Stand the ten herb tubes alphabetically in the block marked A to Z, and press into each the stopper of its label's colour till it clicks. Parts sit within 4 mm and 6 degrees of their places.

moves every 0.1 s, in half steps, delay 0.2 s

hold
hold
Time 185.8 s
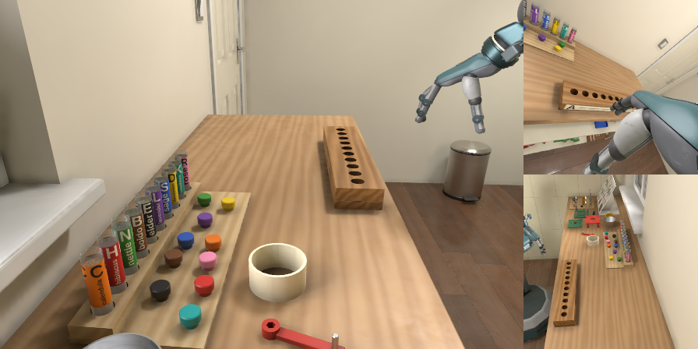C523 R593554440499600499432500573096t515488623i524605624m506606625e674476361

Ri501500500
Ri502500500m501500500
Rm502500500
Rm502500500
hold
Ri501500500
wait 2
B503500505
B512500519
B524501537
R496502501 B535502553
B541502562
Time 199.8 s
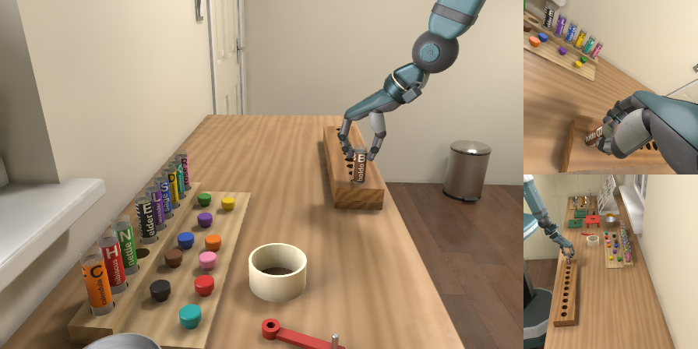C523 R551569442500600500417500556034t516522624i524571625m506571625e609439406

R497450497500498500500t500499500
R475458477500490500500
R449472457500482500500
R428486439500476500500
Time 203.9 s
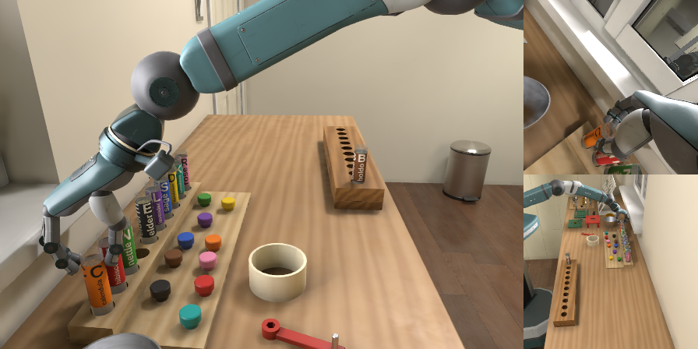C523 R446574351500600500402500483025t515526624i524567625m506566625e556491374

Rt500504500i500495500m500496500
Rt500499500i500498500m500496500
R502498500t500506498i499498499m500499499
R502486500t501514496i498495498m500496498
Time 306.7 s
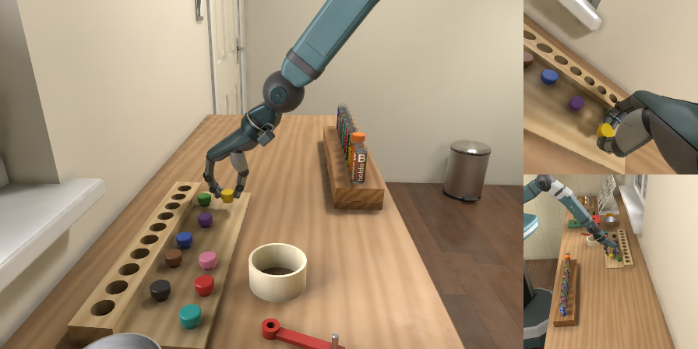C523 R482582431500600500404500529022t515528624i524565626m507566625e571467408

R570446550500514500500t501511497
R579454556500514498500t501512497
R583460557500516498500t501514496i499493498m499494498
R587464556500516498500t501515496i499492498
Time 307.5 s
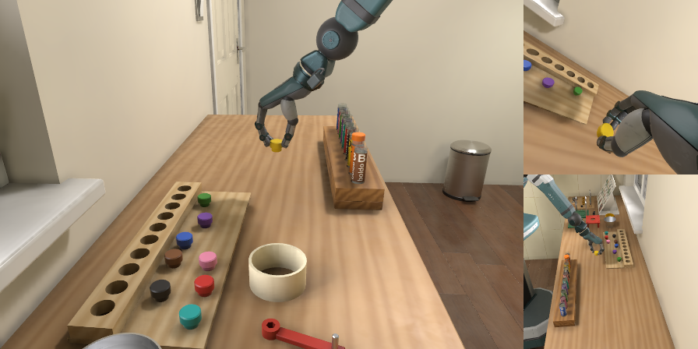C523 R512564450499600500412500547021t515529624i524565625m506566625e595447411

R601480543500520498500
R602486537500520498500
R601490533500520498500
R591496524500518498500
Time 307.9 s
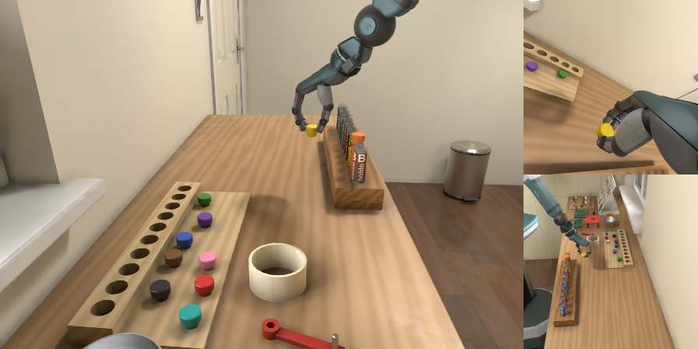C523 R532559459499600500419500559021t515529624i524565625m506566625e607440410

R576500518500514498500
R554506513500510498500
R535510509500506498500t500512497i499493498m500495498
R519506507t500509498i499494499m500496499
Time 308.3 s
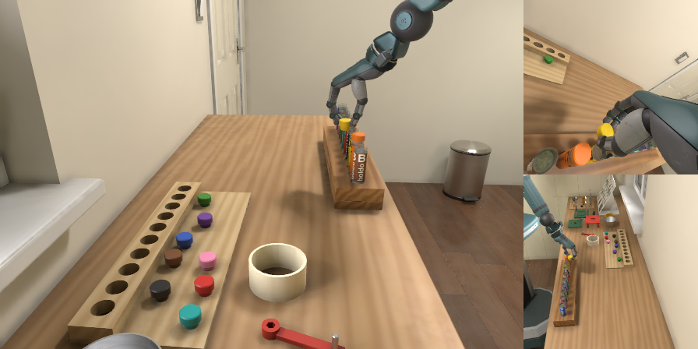C523 R550559463500600500427500568021t515529624i524565625m506566625e614438408

R507502504
hold
hold
R500506500
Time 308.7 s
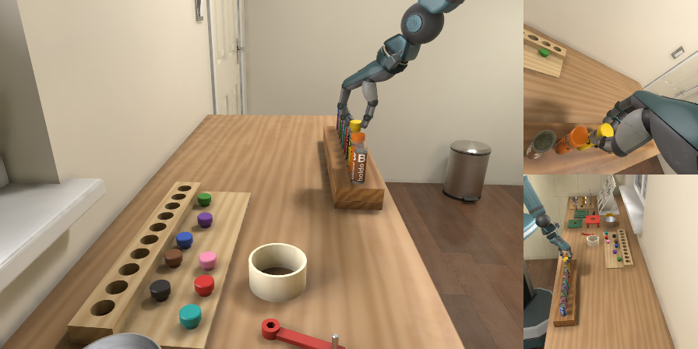C523 R552560463500600500428500569022t515528624i524565626m506566625e615437409

R500510498
R500514498
R500516500
R500512500
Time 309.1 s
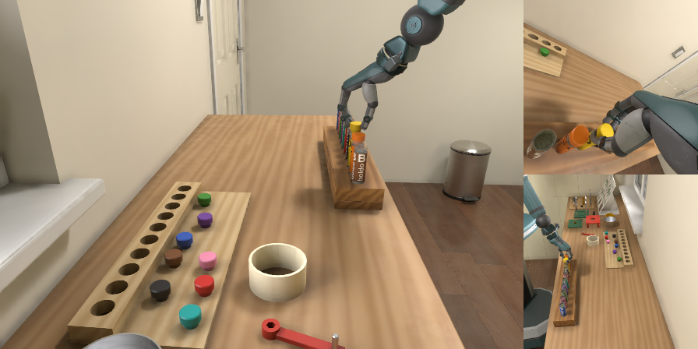C523 R552561463500600500428500569022t515528624i524565626m506566625e614438410

hold
hold
hold
R500506500t501517495i499491497m500492497
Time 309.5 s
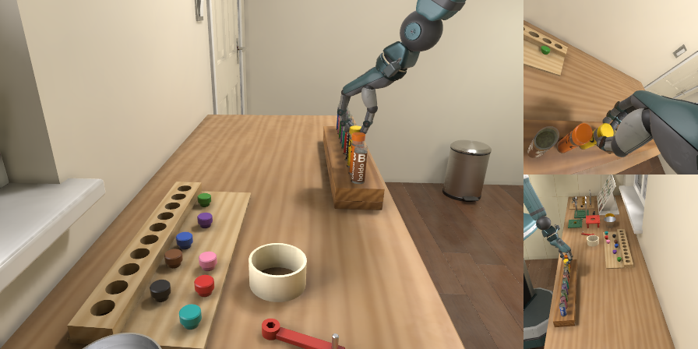C523 R552563463500600500428500569022t515528624i524565626m506566625e613439411

R500514500t503526491i498486495m500488495
R500518500t503527490
R500520500t503530488i498485495m500487495
R500520500t504534486i498483494m500485494
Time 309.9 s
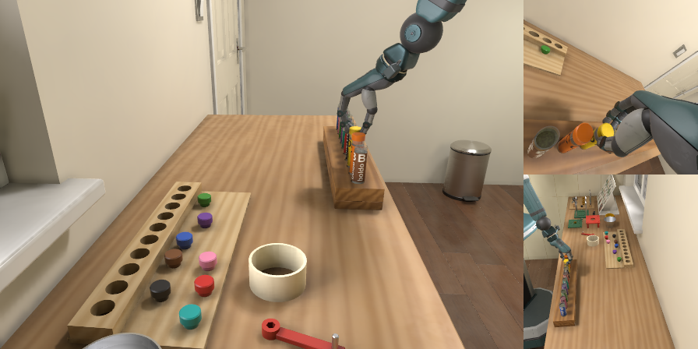C523 R552564463500600501428499569020t515529624i524564625m506565624e612439411

Rt505537483i497482493m499484493
R502518499
hold
hold
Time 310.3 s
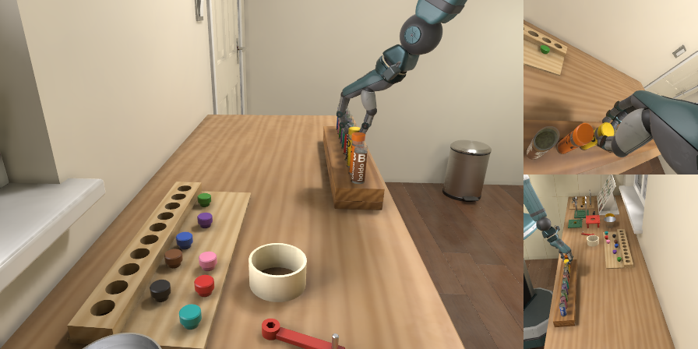C523 R552564463500600501428499569019t514530624i524564625m505565624e611439412

R502520499
R502522499
hold
R502522500
hold
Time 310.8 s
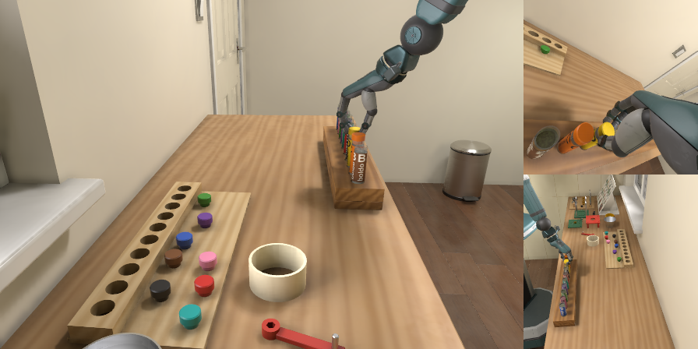C523 R552564464499600501428499569019t514530624i524565625m505565624e611439412

R502522499
hold
R502526499
R502528499
R502528499
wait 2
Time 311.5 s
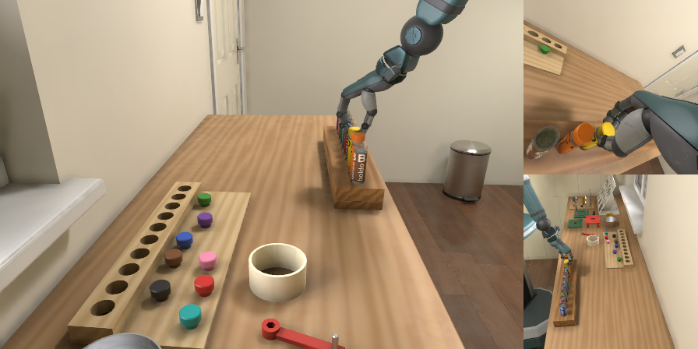C523 R552565464499600501428498569019t514530624i524564625m505564624e611439412

R502506499
R502488499
R500486500
Rt504530487i498485495m500487494
Rt503526490i498487496m501489496
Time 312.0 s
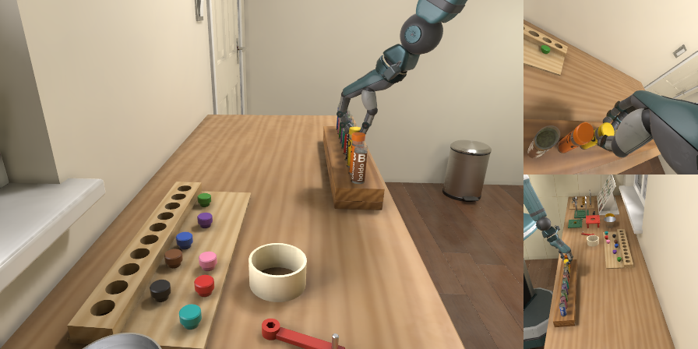C523 R552563463500600500428500569019t514530624i524564625m505565624e613439410

hold
hold
R502508500
R500514500t503520493i498490497m499491496
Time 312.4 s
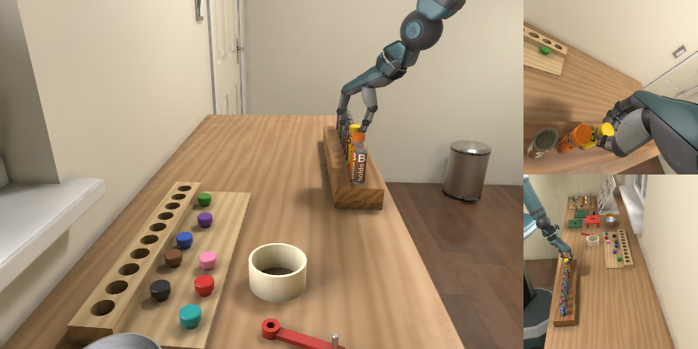C523 R552562463500600500428500569020t514530624i524565625m506565625e613438410

R500512500t501507498i499497499m500497499
R500506500t500499500i500501500m500501500
Rt500497500i500503500m501503500
R500500500t500496500i500505500m500505500
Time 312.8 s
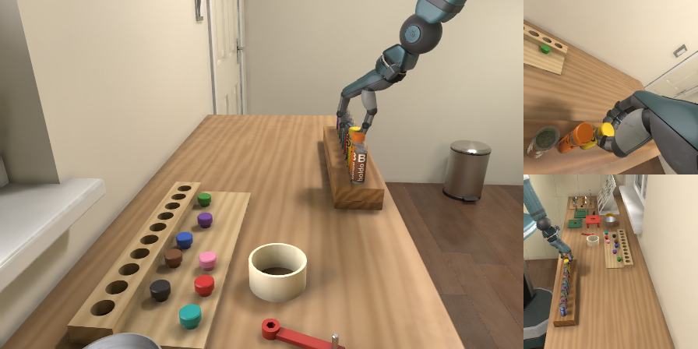C523 R552564463500600500428500569022t515528624i524565625m506566624e612439411

R500480500t500492500i500508500m500508500
R499460498t500494500i500505500m500505500
R487452485500496500500i500502500m500502500
R471458468500490500500t501500500
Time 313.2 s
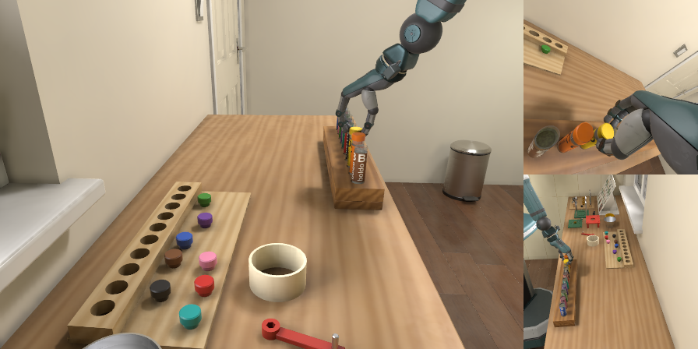C523 R552562463500600500428500569035t515522624i524572625m506573625e614438409

R449476448500482500500m500499501
R431494430500476500500
R423508419498474500500
R419514417498474500500
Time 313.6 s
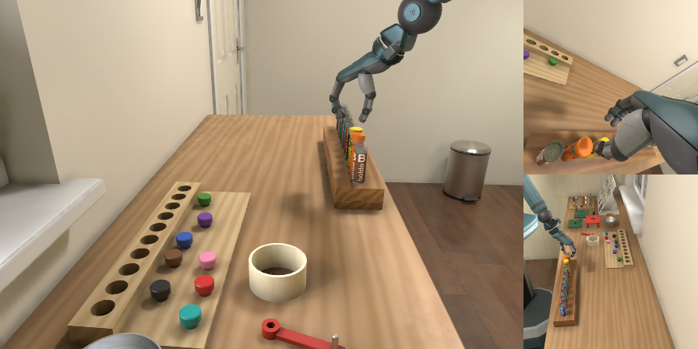C523 R545554455500600500421500561037t515521624i524573625m506573625e615436404

R419518417500474500500
R419520417500474502500
R420522415500476502500
R422522415500476502500
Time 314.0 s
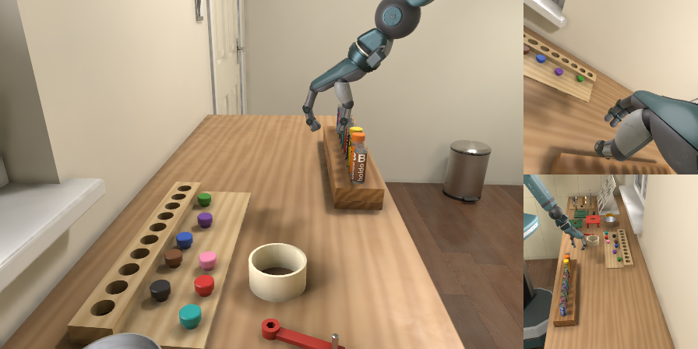C523 R529557439501600500411501545037t515521624i524573625m506572625e606439402

R422524415500476502500
R422526415500478500500
R422526415498480500500
R422526415500480502500
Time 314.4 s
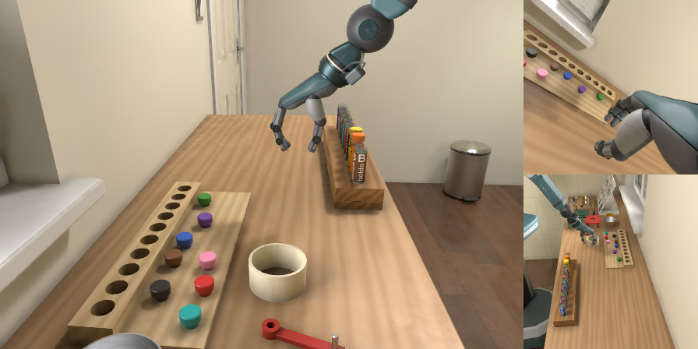C523 R513562422500600500404500529037t515521624i524573625m506572625e595444400

R424526416499480504500
R426526416499482504500
R426526416499482506500
R424528416501484506500
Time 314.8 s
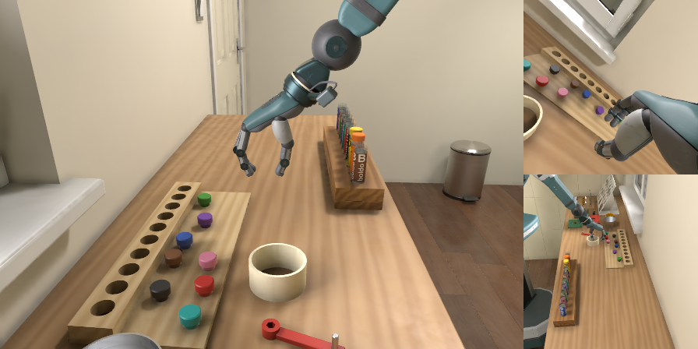C523 R497567405500600500401500515036t515521624i524573625m506572625e584451395

R423528417501484506500
R425526418499486506500
R427526418499486506500
R427528420501486506500
